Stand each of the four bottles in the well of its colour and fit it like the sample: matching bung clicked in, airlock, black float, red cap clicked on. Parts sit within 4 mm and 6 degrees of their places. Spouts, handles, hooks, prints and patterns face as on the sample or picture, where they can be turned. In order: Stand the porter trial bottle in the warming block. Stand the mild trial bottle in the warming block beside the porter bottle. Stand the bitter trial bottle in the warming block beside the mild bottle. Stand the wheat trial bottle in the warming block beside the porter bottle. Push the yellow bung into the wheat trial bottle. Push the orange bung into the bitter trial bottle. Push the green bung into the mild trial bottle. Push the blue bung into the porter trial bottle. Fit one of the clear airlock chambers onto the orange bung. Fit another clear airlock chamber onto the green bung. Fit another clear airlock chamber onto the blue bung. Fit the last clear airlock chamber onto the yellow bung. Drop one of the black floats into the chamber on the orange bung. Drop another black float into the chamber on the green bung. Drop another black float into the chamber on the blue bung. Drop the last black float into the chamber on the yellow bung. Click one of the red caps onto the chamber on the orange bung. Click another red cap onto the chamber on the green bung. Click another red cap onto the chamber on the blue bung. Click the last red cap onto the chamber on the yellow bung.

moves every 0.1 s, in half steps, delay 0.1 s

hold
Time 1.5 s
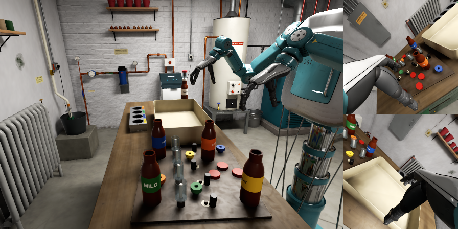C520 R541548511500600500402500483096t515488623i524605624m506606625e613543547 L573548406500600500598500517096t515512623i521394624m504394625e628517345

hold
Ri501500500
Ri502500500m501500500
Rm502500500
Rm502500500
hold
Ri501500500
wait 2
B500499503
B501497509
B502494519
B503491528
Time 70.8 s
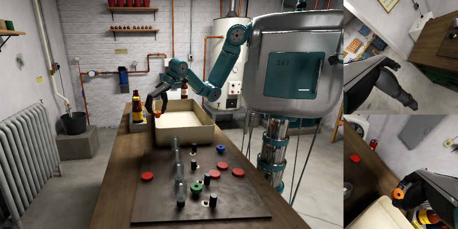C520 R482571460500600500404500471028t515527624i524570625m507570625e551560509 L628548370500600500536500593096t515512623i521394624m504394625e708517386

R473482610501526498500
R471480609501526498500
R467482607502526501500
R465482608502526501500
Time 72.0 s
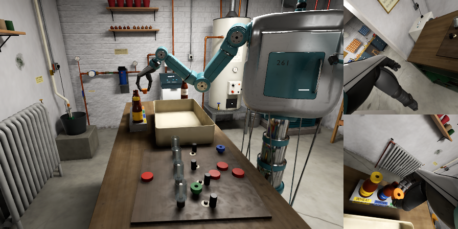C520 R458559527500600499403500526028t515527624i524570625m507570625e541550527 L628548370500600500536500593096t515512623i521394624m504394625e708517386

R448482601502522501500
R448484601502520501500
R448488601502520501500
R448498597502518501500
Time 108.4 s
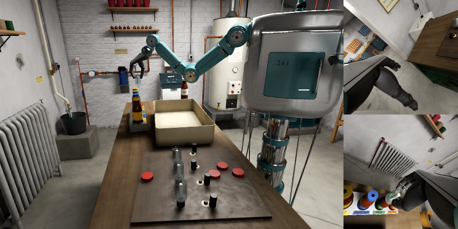C520 R447542541501600499405501532027t515525624i524567625m507567625e528538528 L628548370500600500536500593096t515512623i521394624m504394625e708517386

R461488602502524501500
R463498598502522501500
R469510588502518501500
R479524557
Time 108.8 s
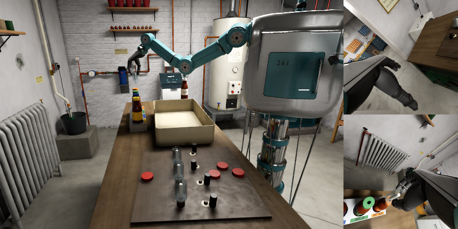C520 R439541561501600499412501547027t515525624i524567625m507567625e521527532 L628548370500600500536500593096t515512623i521394624m504394625e708517386

R489534526504504502500
R498526508
R500512500
hold
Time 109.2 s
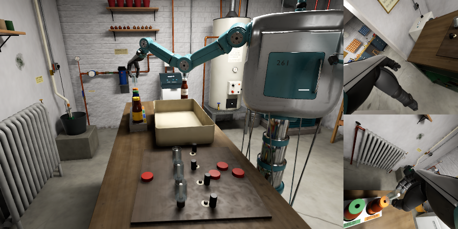C520 R437546567500600500413500550027t515525624i524567625m507567625e521525533 L628548370500600500536500593096t515512623i521394624m504394625e708517386

hold
R500500500
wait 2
R502508501
R502516501
R501518498
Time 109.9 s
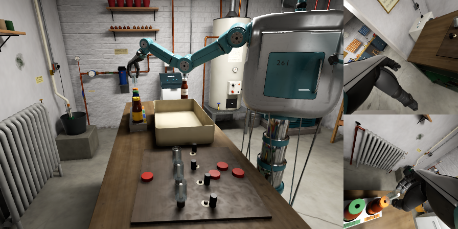C520 R437547567500600500413500550027t515525624i524567625m507567625e521526533 L628548370500600500536500593096t515512623i521394624m504394625e708517386

R501514498
R500516500
R500520500
R500526500
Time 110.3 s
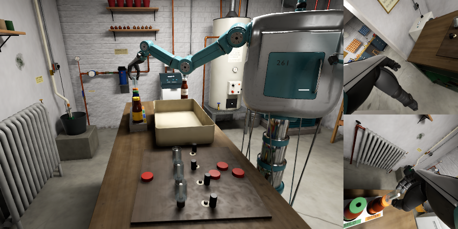C520 R437550567500600500413500550027t515525624i524567625m507567625e522527533 L628548370500600500536500593096t515512623i521394624m504394625e708517386

R500530500
R501534503
R501536503
R502536501
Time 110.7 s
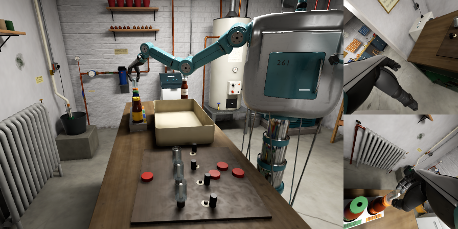C520 R437553567499600501413499550027t515525624i524567625m507567625e522529532 L628548370500600500536500593096t515512623i521394624m504394625e708517386

R502534501
R502528501
Rt503524493m499487495
hold
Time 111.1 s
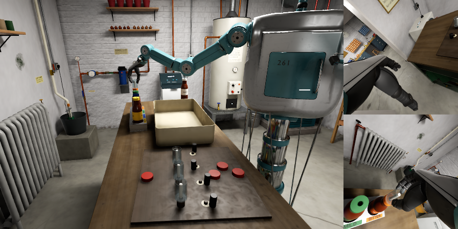C520 R437555567498600501413498550027t515525624i524567625m506567625e523530532 L628548370500600500536500593096t515512623i521394624m504394625e708517386

hold
R501514503t501512497i499495499m500494498
R501500503t499500500i500500501m501500500
R501498503t500499500i500501500m500501500
R502498501t500499500i500501500m500501500
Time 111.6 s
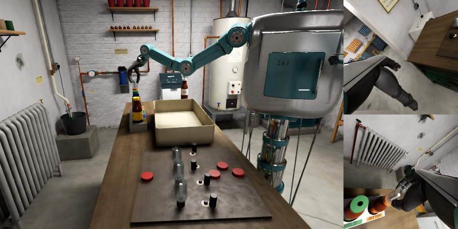C520 R437555567500600500413500550030t515524624i524568625m507568625e523529532 L628548370500600500536500593096t515512623i521394624m504394625e708517386

R503496499t500499500i500502500m500502500
R500492500t500498500i500503500m500502500
R500474500t500492500i500509500m500509500
R503458495t500493500m500508500
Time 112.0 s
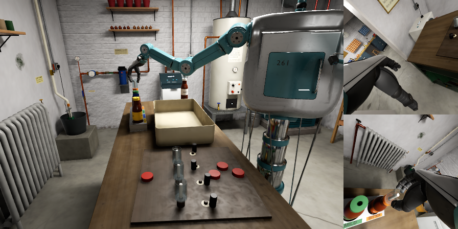C520 R437554567500600500413500550034t515522624i525571625m507571625e523529532 L628548370500600500536500593096t515512623i521394624m504394625e708517386

R514454466500494500500i499505500
R527464433500488500500
R538486409498482499500e527544487
R541502399498480499500
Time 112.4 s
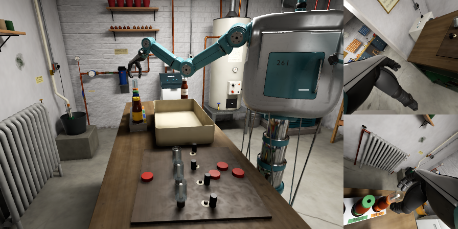C520 R441545558500600500411499545048t515516624i524578625m507578625e523530531 L628548371500600500536500593096t515512623i521394624m504394625e708517386

R542514396498478499500
R543520394498476499500
R543520394498474499500
R543520394498472499500
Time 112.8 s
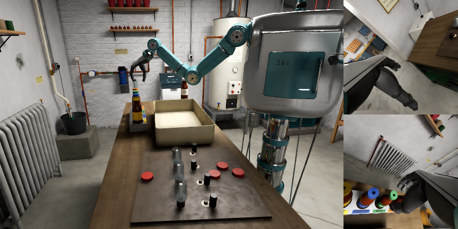C520 R450548536499600500405499530048t515515624i524578625m507578625e530541527 L628548370500600500536500593096t515512623i521394624m504394625e708517386

R542522396499472497500
R542522396499472497500
R542520393498470499500
R543520394498470499500
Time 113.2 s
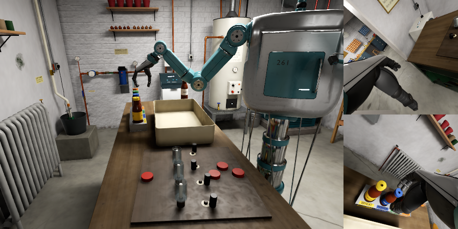C520 R459552515500600500401500511048t515515624i524578625m507578625e537549522 L628548370500600500536500593096t515512623i521394624m504394625e708517386

R542520396498470499500
R542520396498470499500e523520483
R542522396498470499500
R541522397500470500500
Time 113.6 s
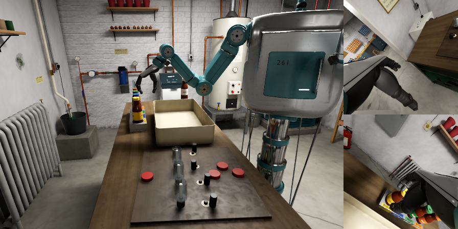C520 R468556493500600500401500489048t515515624i524578625m507578625e542554517 L628548370500600500536500593096t515512623i521394624m504394625e708517386

R541520397500470500500
R541518397498470499500
R542518396498470499500
R542520396498470499500
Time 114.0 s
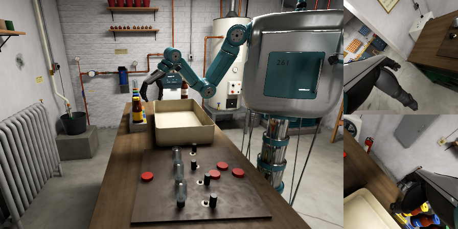C520 R477560471500600500405500468048t515515624i524578625m507578625e545557513 L628548370500600500536500593096t515512623i521394624m504394625e708517386

R541520397498470499500
R541520397498472499500
R541520397500472500500
R541520397500472500500
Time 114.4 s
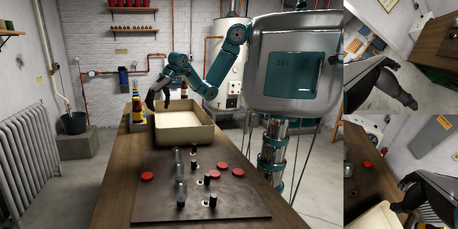C520 R486565449500600501414500449048t515515624i524578625m507578625e546558506 L628548370500600500536500593096t515512623i521394624m504394625e708517386

R541520397498474499500
R541520397498476499500
R543522398498476499500
R542526400498478499500
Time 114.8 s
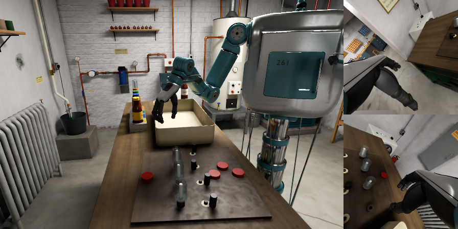C520 R496569428500600501425501433048t515515624i524578625m507578625e546559496 L628548370500600500536500593096t515512623i521394624m504394625e708517386

R539536407498480499500
R532542420499482502500
R520546450
R510544478498496499500
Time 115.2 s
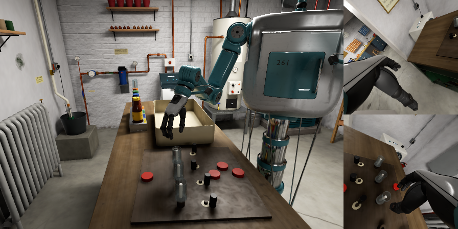C520 R503577409500600501435501424048t515515624i524578625m507578625e548559487 L628548370500600500536500593096t515512623i521394624m504394625e708517386

R503528495
R500512500
hold
hold
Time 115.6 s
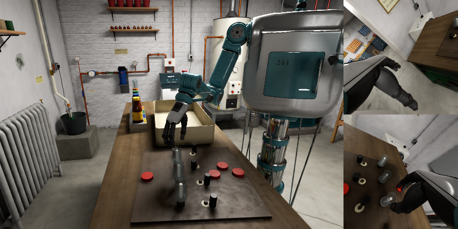C520 R504582408500600500436500423048t515515624i524578625m507578625e550559487 L628548371500600500536500593096t515512623i521394624m504394625e708517386

hold
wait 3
R500514500
R500530500t500503500i500497500m500497500
R500540500t500504500i500498500m500498500
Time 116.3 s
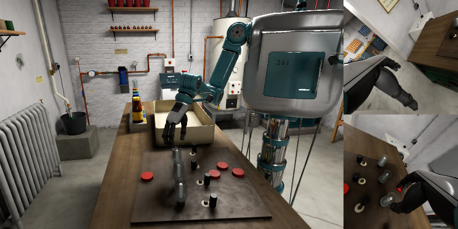C520 R504583408500600500436500423048t515515624i524578625m507578625e550559487 L628548370500600500536500593096t515512623i521394624m504394625e708517386

R500538500t501512499i500495500m500495499
R500534500t500502500i500499500m500499500
R500528500t500509498i500494499m500495499
R500518500t499496500i501500500m500500501
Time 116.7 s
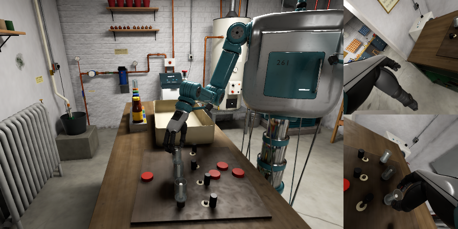C520 R504590408501600500436500423036t516523624i524574625m507574625e552560488 L628548370500600500536500593096t515512623i521394624m504394625e708517386

Ri500501500
hold
Rt500501501i500498500m500497500
Rt500504500i500496500m500494499
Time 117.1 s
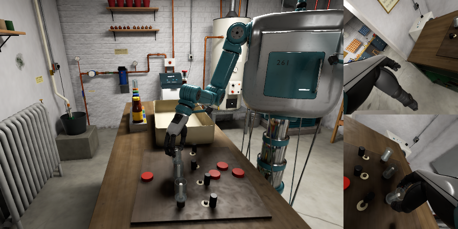C520 R504593408500600500436500423039t515520624i524574625m507574626e552561489 L628548370500600500536500593096t515512623i521394624m504394625e708517386

Rt500505500i500496500
Rt500505500i500496500m500495500
Rt500499500i500496500m500501500
Ri500496500m500501500
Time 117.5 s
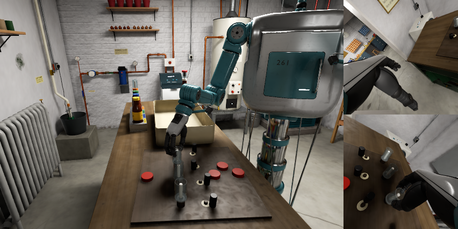C520 R504593408500600500436500423031t515523625i524569625m507569625e552561489 L628548370500600500536500593096t515512623i521394624m504394625e708517386

Rt501509498i499497499m500496498
Rt502518496i499495499m499492498
R500498500t501513498i499497499m500495499
R500484500t501513497i499495498m500494498
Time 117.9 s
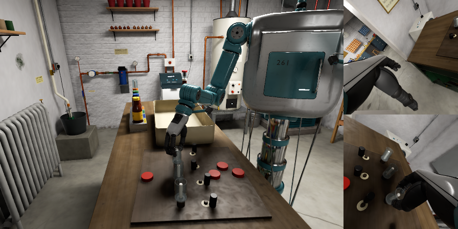C520 R504593408500600500436500423028t515525624i524569625m506568625e552561489 L628548370500600500536500593096t515512623i521394624m504394625e708517386

R499466502t501515496i499492498m500492497
R497444510500502500500t501516496
R492428523500504500500
R484426551500508500500
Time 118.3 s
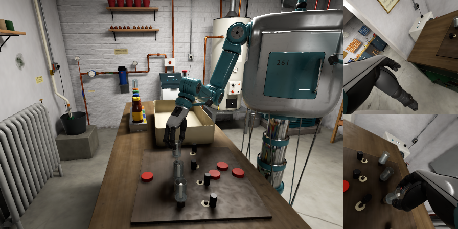C520 R503584409500600500435500424028t515525624i524569625m506568625e551560488 L628548370500600500536500593096t515512623i521394624m504394625e708517386

R476434578500512500500t501517495i499492498m500491497
R471448596502516501500t501519495i499490498m499490497
R470458602502516501500t502522493i499489497m499489496
R468466606501518498500t502523493i498489497m499488496
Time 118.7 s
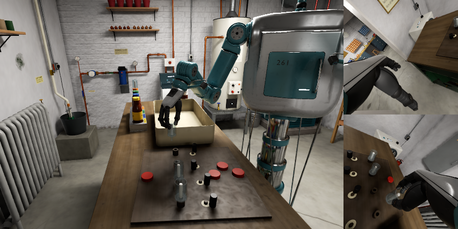C520 R498571426500600500428500430027t515526624i524568625m506568625e548559495 L628548371500600500536500593096t515512623i521394624m504394625e708517386

R468472606501518498500
R468474606500518500500
R468474606502518501500
R466472606502520501500
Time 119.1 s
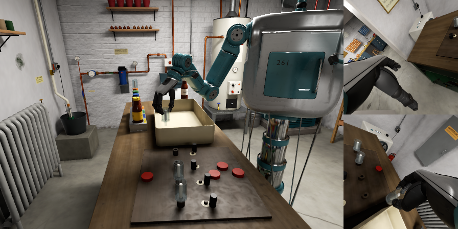C520 R491565448500600499420500440027t515526624i524568625m505568625e547559507 L628548370500600500536500593096t515512623i521394624m504394625e708517386

R464472605503520499500
R462472604501520498500
R460472604500522500500
R457474602502522501500
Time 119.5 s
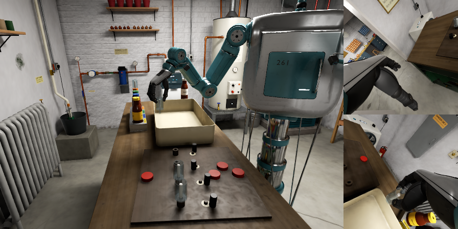C520 R483559470500600499412500452027t515526624i523568625m505568625e547557516 L628548370500600500536500593096t515512623i521394624m504394625e708517386

R455474601502522501500
R453472600500520500500
R451472599500520500500
R450472598503520499500
